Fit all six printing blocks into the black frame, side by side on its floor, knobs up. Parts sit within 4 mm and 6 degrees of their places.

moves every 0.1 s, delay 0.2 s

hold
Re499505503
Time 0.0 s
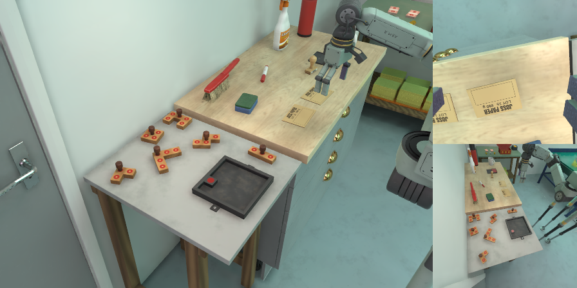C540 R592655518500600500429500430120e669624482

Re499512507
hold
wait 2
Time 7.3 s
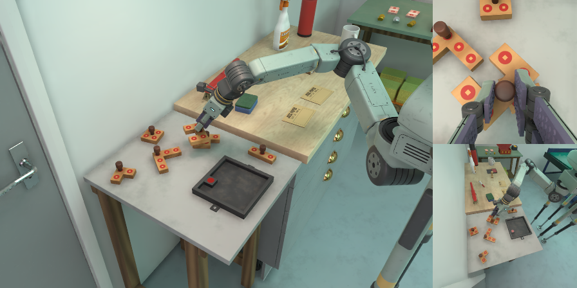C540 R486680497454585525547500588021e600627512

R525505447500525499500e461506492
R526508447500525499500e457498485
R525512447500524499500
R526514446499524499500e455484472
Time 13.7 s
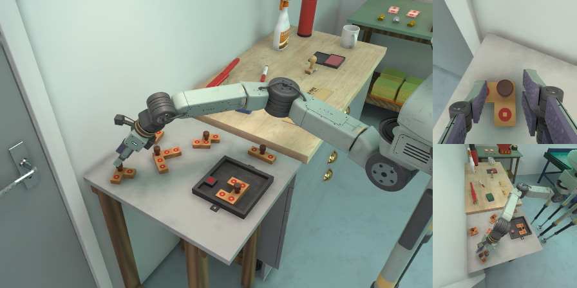C540 R423689468441580511518500598039e545647488

R497509500
R499504500500500500500
R500501500
hold
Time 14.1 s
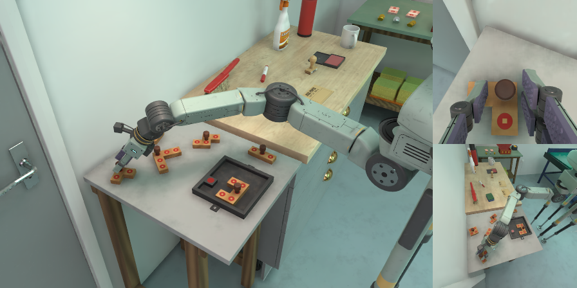C540 R421695468441580510517500599034e544651487

hold
R502491500
R505481500500501500500
R515478499500502500500
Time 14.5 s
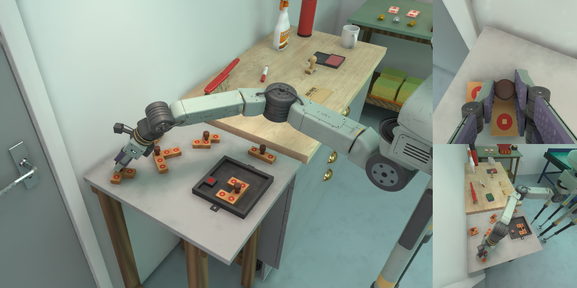C540 R421695468441580511517500598021e544651487

R526482498500503500500
R537490499500505500500
R547496498500507499500
R551499497500507499500
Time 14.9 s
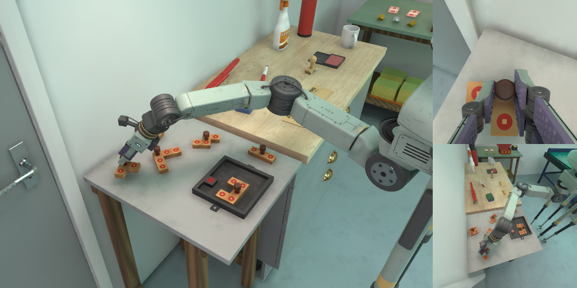C540 R427688468441580512520500598020e549646491

R552500497499507499500
R551501498499507499500
R552501498500507499500
R551500497500507499500
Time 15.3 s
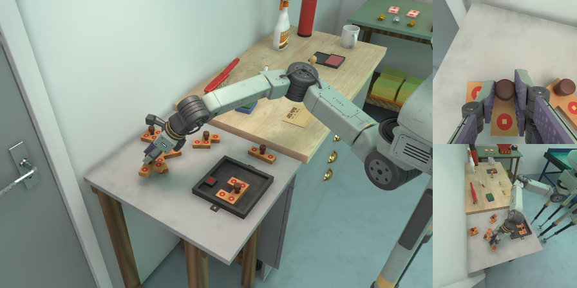C540 R448686467442579518530500595020e562640501

R551500497500507499500
R552500498500507499500
R551500498499507499500
R551501497499507499500
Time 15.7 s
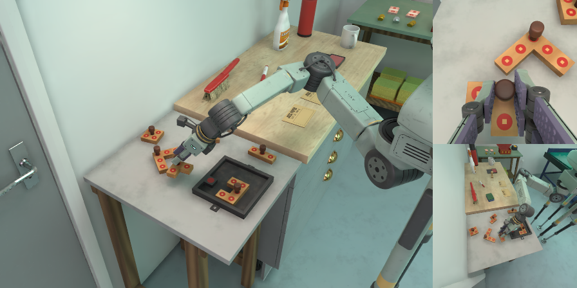C540 R471687466444579524540500592020e575636508

R551501497500507499500
R548500498500507499500
R542500498500506499500
R533500498500504499500
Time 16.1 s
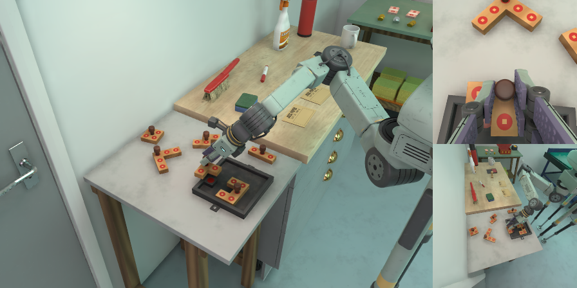C540 R493687465447580529549500587020e588632512

R523500499500503500500
R513500499
R506501500500501499500
R503500500500501499500
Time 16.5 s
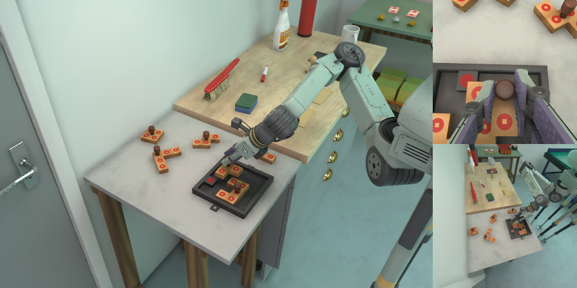C540 R508686464449580533554500584020e597631513

hold
hold
hold
R499501500
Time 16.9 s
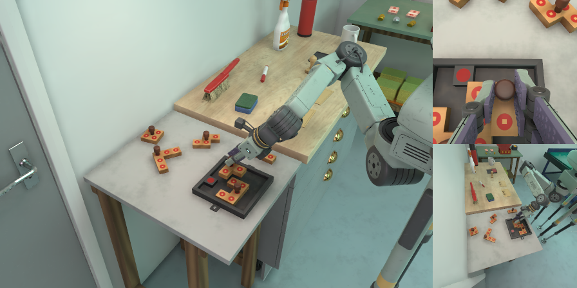C540 R510687464450580533556500583020e597630513

R499502501500499501500
R500505501
R501507500
R500508499
R500509500
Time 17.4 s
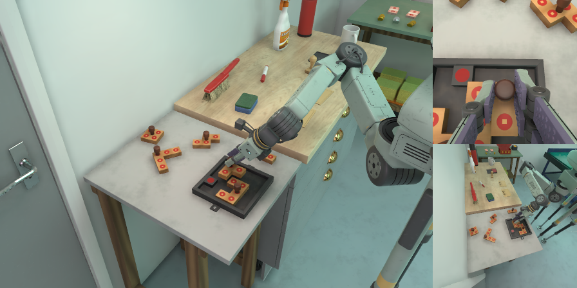C540 R510688464449580533555500584020e598631513

R500510500
R500509500
R500506500
R500504500
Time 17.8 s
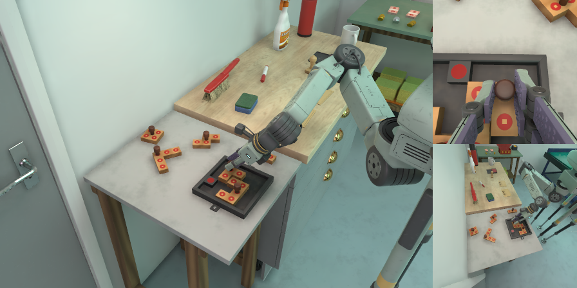C540 R509692464449580533555500584020e597633514

R500502500
hold
hold
R500501500500500500513
hold
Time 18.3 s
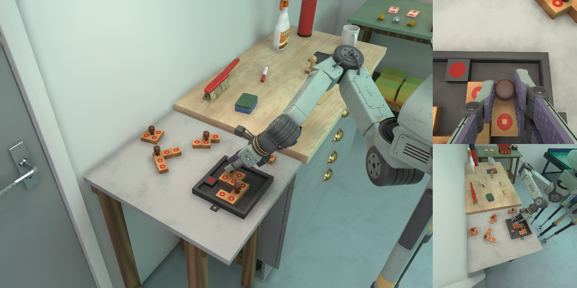C540 R509694464449580533555500584020e596634514

hold
hold
hold
hold
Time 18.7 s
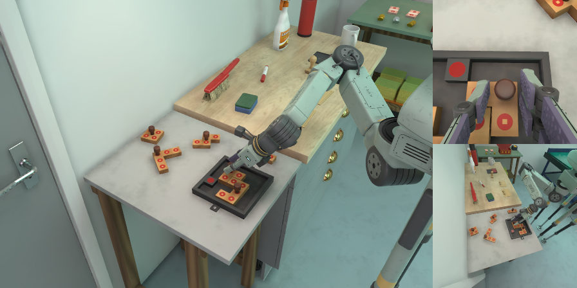C540 R509694464449580533555500584034e596634514

R500494500
R500485500
R500480501
R499482502
R496487509499497499505
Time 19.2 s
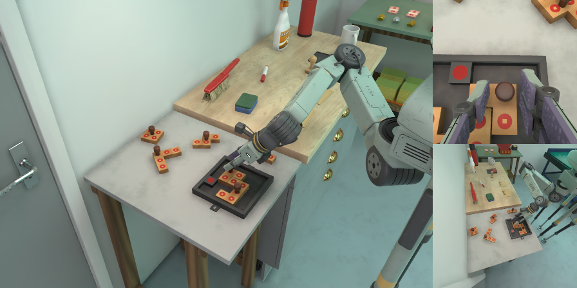C540 R510690464449579533555500584034e597632514

R493494519499493499500
R488498530500489499500
R484500540500486499500
R482500545499484499500
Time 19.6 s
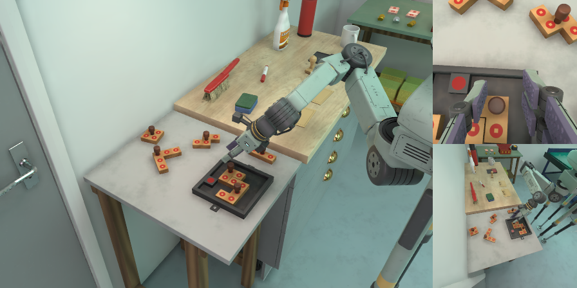C540 R507685470448580529549501587039e602633515

R482500547499483499500
R482500547500483499500
R482500546501483499500
R484500541501485499500
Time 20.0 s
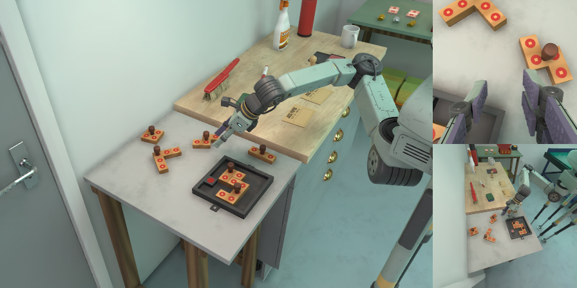C540 R499685489444582515527501596039e614642518

R487501534500488499500
R491500523500492499500
R495500513501495500500
R498500505
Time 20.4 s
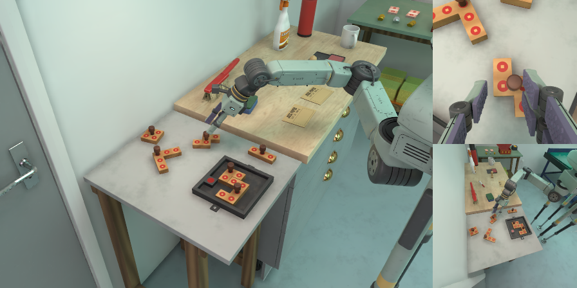C540 R493685506444583503506501600039e615649519

R499500501
hold
hold
hold
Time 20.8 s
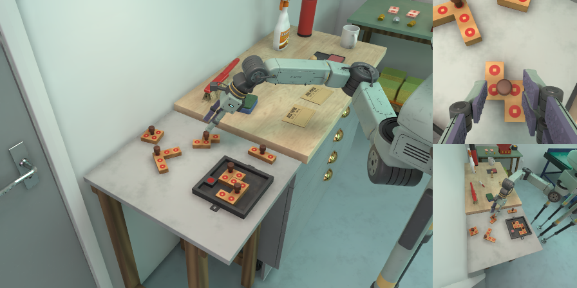C540 R492685508444583502503500600039e614650519

R499504500
R498509500
R496515500
R495518500
R496518500
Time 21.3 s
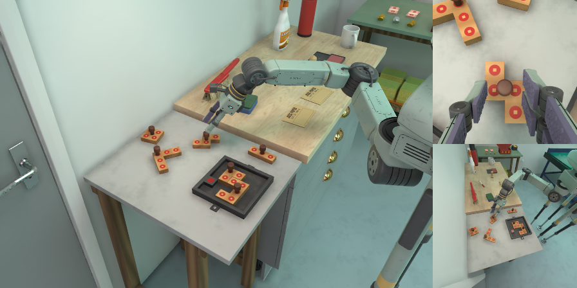C540 R492687508444583502504500600039e614651519

R497515500500500500461
R498509500
R499504501
hold
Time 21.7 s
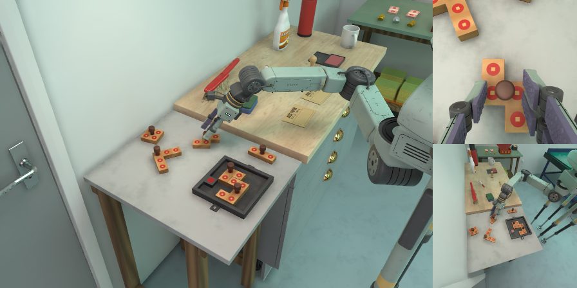C540 R490694508444583502503500600038e613655520

R500500500
hold
hold
R500488499
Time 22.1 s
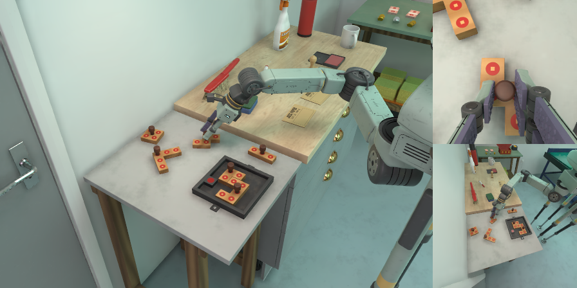C540 R489695508444583502503500600021e613655520

R501474496500501500500
R502466486500504500500
R503464476500506500500
R505472465500509500500
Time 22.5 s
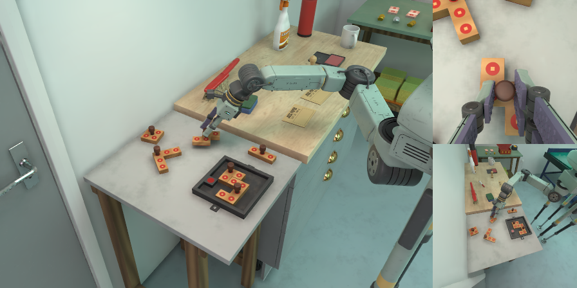C540 R490690507444583502504500600021e612652520

R506484457500511500500
R506493453500512500500
R506498453499512500500
R506500453499512500500
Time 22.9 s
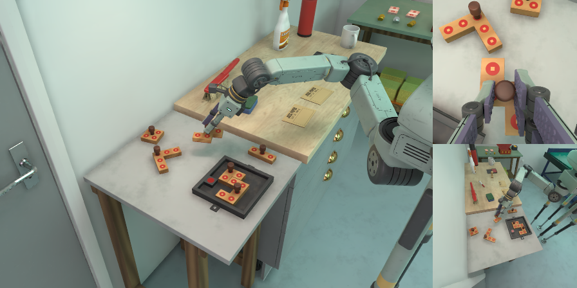C540 R492678493445583510517500599021e610641518

R507500453500513499500e469481490
R507501453500513499500e460494491
R506501453499512500500e458498490
R505502458499511500500e457503489
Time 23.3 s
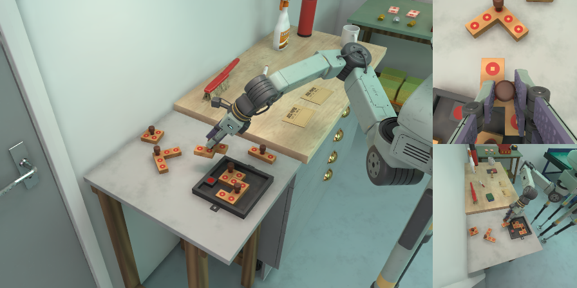C540 R495678473448583520535500594021e600631514

R505502462500510500500e459503487
R504504471500508500500
R503504479500506500500
R502503487
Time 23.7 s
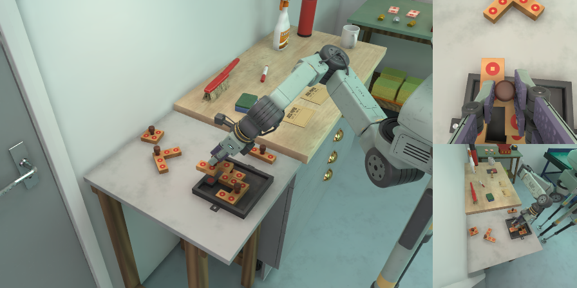C540 R497678454452583528550500586021e581631509

R501501494
R500501498499500500500
hold
R500500500
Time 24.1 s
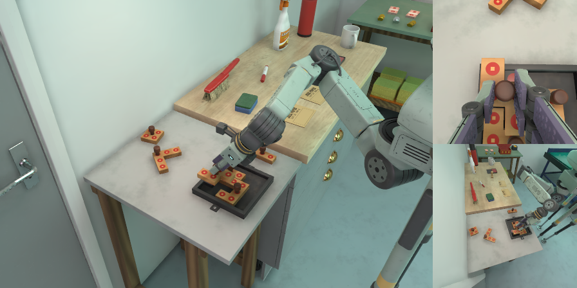C540 R498680448453583531555500583021e575630505

hold
R500500500
R500504500501501500500
R500508500
R500512500
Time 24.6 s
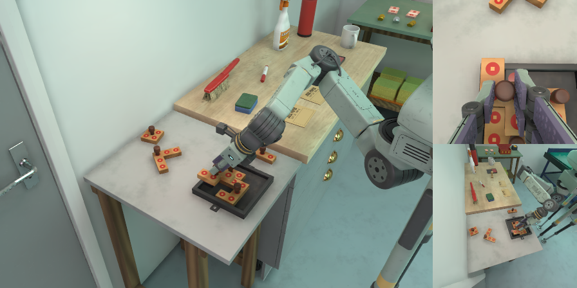C540 R498680447453583531555501583021e575630505

R501515500
R501515500
R500513500
R500512500
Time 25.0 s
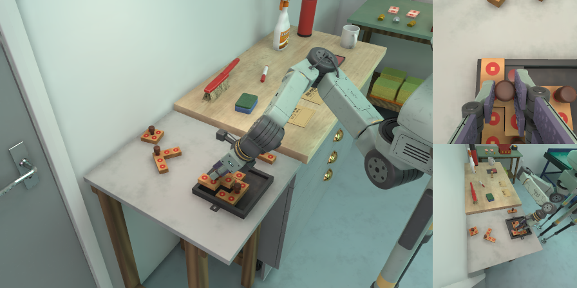C540 R498686447453583532556500583021e574631505

R500511500
R500510500
R500509500
R500506500
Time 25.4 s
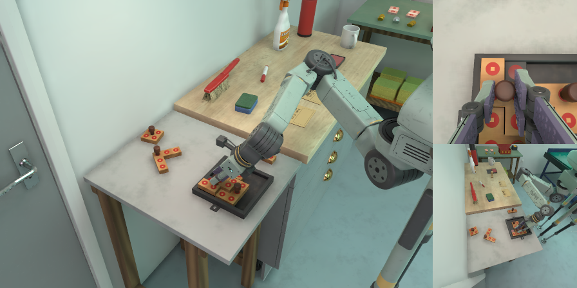C540 R498691448453583532556500583021e573633506

R500503500
hold
hold
R500500500
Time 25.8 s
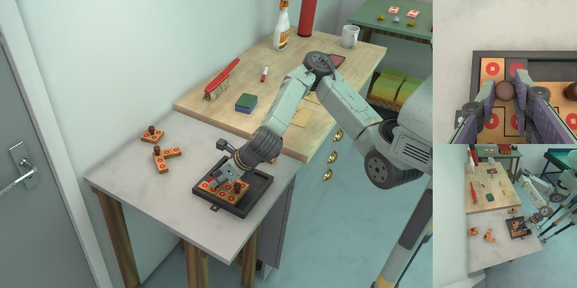C540 R498693447453583532556500583021e572635506

hold
R500500500500500499513
hold
R500500500500500500500
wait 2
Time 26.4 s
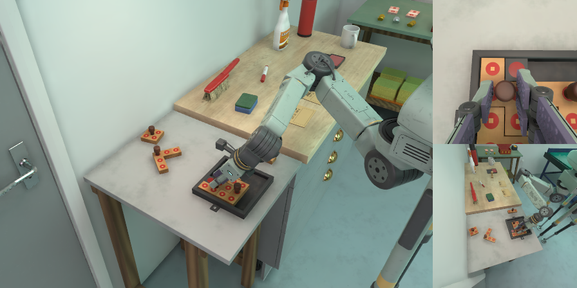C540 R498693447454583532556499583029e572635506

hold
R499499501
R495491505500497500500
R488482511500493501500
R477480521500488501500
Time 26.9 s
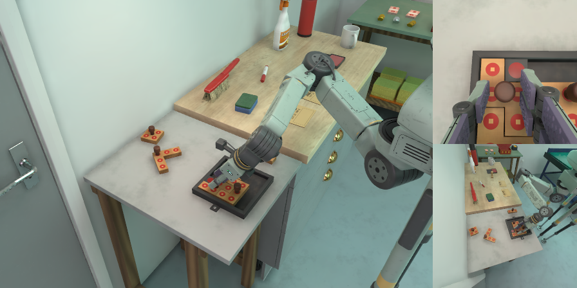C540 R498693448454583531555499583034e572635506

R467484530501483501505
R459491536501479501500
R456496539500477502500
R455499541500477502500
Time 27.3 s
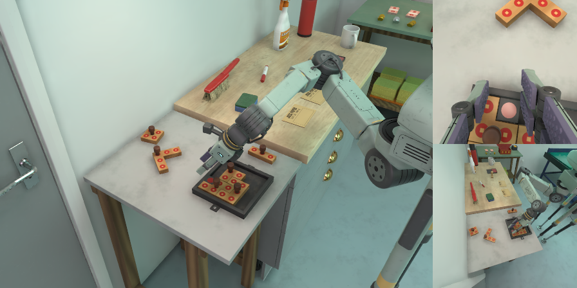C540 R486685458448582522537499593038e580636510

R455500541500477502500
R455500540500477502500
R458500537500478503500
R465500531500482503500
